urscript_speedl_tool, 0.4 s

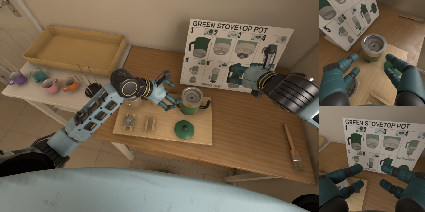R 287 417 364, -3 57 82, 100 0 4, 32, tips 19 -24 109, 19 24 109, -19 24 109, -19 -24 109. L 50 514 319, 68 69 24, 35 -2 -94, 59, tips 18 37 131, 19 -38 131, -19 -37 131, -19 38 131. Base. Head 8 62. Camera 673, 0 88 47, 100 0 0

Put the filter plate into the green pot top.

speedl(in_tool([0.000, -0.001, 0.000, 0.00, 0.00, 0.00]), a=5) # right
rq_move(181) # right
set_thumb([0.000, 0.000, 0.000]) # right
set_index([0.000, 0.000, 0.000]) # right
set_middle([0.000, 0.000, 0.000]) # right
set_ring([0.000, 0.000, 0.000]) # right
speedl(in_tool([-0.251, -0.035, -0.141, 0.34, -0.10, -0.31]), a=5) # left
rq_move(134) # left
set_thumb([0.000, -0.004, -0.001]) # left
set_index([0.000, 0.002, -0.001]) # left
set_middle([0.000, 0.005, -0.001]) # left
set_ring([0.000, -0.008, 0.003]) # left
set_base([0.000, 0.000, 0.000])
set_head([0.00, 0.00])
